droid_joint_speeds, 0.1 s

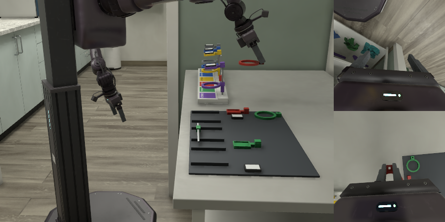R joints 109 64 -109 104 -77 -21 -19, 554 -379 1006, 42 -27 -86, -54 -84 0, 17. L joints 42 65 -127 111 12 -44 97, 221 269 638, 30 0 -96, 0 100 0, 110. Torso joints 735. Base. Camera -431 -1476 1305, 44 83 -33, 88 -47 -1

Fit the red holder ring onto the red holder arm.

[0.47, -0.79, -0.55, 0.03, 0.06, 0.35, 0.78, 1.00, -0.01, -0.02, 0.00, -0.03, 0.01, 0.00, 0.01, 0.00, 0.007, 0.000, 0.000, 0.00]
